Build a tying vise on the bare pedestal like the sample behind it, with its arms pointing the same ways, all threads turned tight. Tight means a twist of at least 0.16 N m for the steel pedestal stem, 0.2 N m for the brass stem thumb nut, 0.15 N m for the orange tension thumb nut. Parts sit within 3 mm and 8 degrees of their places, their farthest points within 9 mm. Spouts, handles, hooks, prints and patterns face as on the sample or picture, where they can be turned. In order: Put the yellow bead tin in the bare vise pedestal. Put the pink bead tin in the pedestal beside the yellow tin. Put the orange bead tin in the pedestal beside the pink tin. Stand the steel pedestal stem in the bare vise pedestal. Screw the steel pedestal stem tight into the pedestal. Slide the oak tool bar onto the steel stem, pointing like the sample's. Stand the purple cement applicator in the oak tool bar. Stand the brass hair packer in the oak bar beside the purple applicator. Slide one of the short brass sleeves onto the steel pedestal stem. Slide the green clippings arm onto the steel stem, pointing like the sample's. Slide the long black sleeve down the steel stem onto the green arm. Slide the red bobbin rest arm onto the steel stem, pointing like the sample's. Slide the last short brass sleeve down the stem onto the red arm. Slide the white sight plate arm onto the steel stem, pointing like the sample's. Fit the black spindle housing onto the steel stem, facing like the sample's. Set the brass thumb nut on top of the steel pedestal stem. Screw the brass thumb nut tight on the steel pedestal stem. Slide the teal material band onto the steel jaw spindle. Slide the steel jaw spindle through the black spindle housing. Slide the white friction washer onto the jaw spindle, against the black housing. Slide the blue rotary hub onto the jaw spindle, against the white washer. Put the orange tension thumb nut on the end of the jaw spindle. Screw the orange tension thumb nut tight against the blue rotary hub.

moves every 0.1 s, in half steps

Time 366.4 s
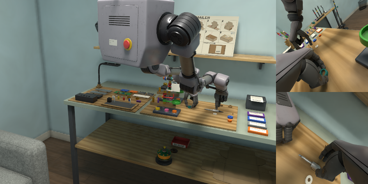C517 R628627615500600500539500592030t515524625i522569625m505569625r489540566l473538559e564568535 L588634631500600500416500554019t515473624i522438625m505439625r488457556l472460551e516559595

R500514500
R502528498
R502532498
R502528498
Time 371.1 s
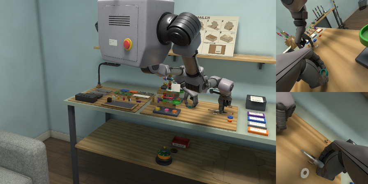C517 R634634612500600500539500592023t515528624i522566625m505566625r489540562l473538556e570566535 L588634631500600500416500554019t515473624i522438625m505439625r488457556l472460551e516559595

Rr500500504l500500504
Rr500500503l500500503
hold
hold
R502502498500502500500
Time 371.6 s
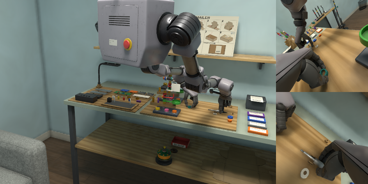C517 R634634612500600500539500592024t515527624i522566625m505566625r489540566l473537559e570566535 L588634631500600500416500554019t515473624i522438625m505439625r488457556l472460551e516559595

R502506498500504500500
hold
hold
Ri500501500
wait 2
Rt500499500
hold
R498502498
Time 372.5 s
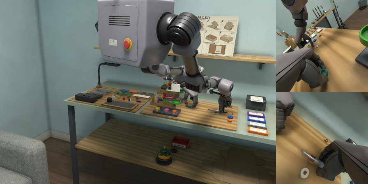C517 R635634612500600500540500591025t515527624i522567625m505566625r489540566l473537559e570566535 L588634631500600500416500554019t515473624i522438625m505439625r488457556l472460551e516559595

hold
Rt501499501
Ri500499500
hold
Rt500502500i500497500m500497500
Rt500505500i500496500m500496500
